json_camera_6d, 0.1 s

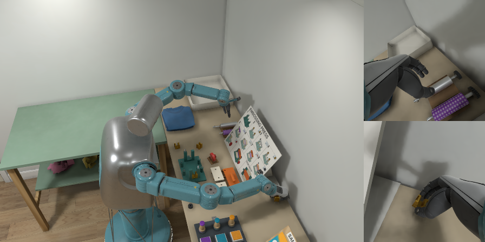R 503 402 1655, 6 57 82, 99 4 -10, 33, tips 15 23 124, 24 71 125, 6 71 125. L 300 -50 2048, 29 79 53, 17 51 -85, 41, tips 15 -19 124, 24 -75 125, 6 -75 125. Base. Camera 1423, -3 -76 -65
{"right": {"position": [0.503, 0.402, 1.655], "rotation": [0.093, -0.822, 0.562, 0.994, 0.045, -0.100], "gripper": 0.033, "thumb": [0.015, 0.023, 0.124], "index": [0.024, 0.071, 0.125], "middle": [0.006, 0.071, 0.125]}, "left": {"position": [0.300, -0.050, 2.048], "rotation": [0.942, -0.334, -0.014, 0.168, 0.507, -0.845], "gripper": 0.041, "thumb": [0.015, -0.019, 0.124], "index": [0.024, -0.075, 0.125], "middle": [0.006, -0.075, 0.125]}, "base": [0.000, 0.000, 0.000]}

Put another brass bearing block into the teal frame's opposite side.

{"right": {"position": [0.504, 0.405, 1.659], "rotation": [0.093, -0.822, 0.562, 0.994, 0.044, -0.100], "gripper": 0.033, "thumb": [0.015, 0.022, 0.124], "index": [0.024, 0.071, 0.125], "middle": [0.006, 0.071, 0.125]}, "left": {"position": [0.300, -0.050, 2.047], "rotation": [0.942, -0.334, -0.014, 0.168, 0.507, -0.845], "gripper": 0.041, "thumb": [0.015, -0.018, 0.124], "index": [0.024, -0.075, 0.125], "middle": [0.006, -0.075, 0.125]}, "base": [0.000, 0.000, 0.000]}
